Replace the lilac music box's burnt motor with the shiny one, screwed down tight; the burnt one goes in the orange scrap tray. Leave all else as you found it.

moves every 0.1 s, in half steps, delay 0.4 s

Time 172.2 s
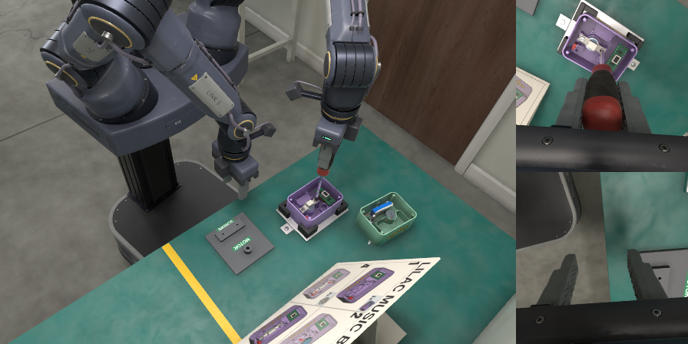C551 R493697389500600500563500422050e459571370 L540660381500600500544500590029e540576456

R505486491503516494500 L498484500
R514472482511532489500 L500468500500496500500
R517462474518552482500 L498452500500482500500
R516458468524564479500 L496448499500466500500
R514458468531572478500 L496458499500440500500
R514458468536574479500 L494474497500420500500
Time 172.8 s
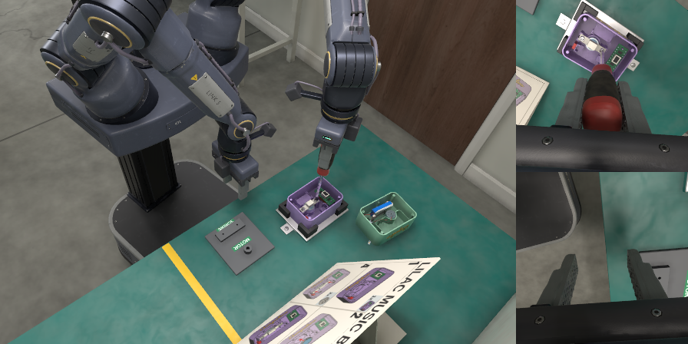C551 R493697389501600501560500420050e458570370 L540659381500600500542500591029e539576456

R512460468540576481500 L493486495500406500500
R510460470544574484500 L491490495500406498500
R509462473551572488500 L491492495500404498500
R511462472553570489500 L491492495498404500500
R509462475555566491500 L491494495498404500500
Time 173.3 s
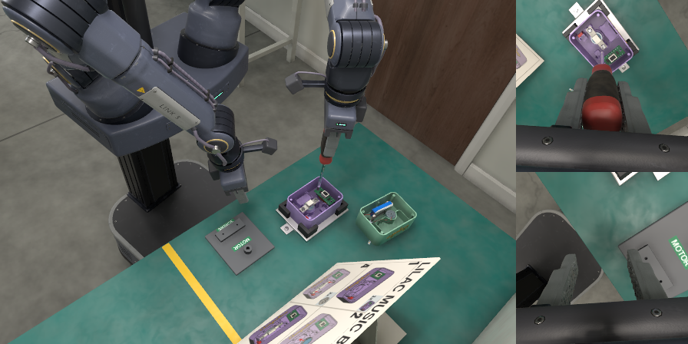C551 R497687381523596517510515402050e438567361 L540649381500600500503500600029e535571457

R509464477560562494500 L493496495500406500500
R509464477564558496500 L491496495500408500500
R511462474566554498500 L491496495498406500500
R509462477571550501500e442562475 L491494495498406500500
R509462479575548503500 L491494495498404500500
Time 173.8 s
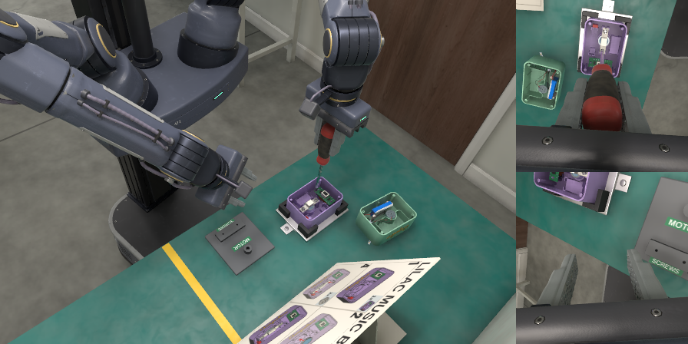C551 R500677373549581533456555429050e415575351 L538648379500600499427501569029e529567454

R512462480575544505500 L491496493498410500500
R514462480577540506500 L489494493498416500500
R516462484580532508500 L491492495500436500500
R518464486582528510500 L494492497500454500500
R525464491584524510500 L496496501500476500500
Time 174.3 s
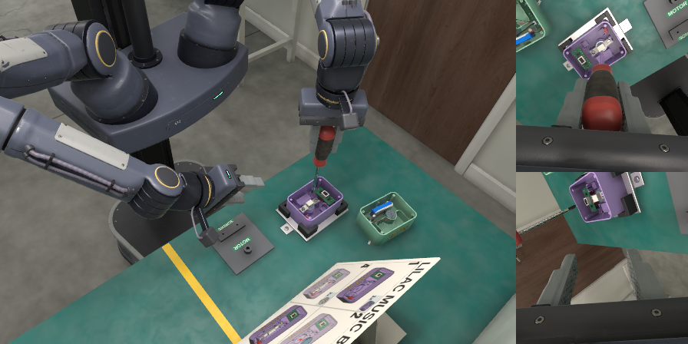C551 R502667366568556546437578498050e399589344 L536647377501600499400501493029e522564451

R530464496582520510500 L498498502498492500500
R541466507578514510500
R548470516572508509500
R549480522555504507500 L501498504500500500500
R541490523533502504500
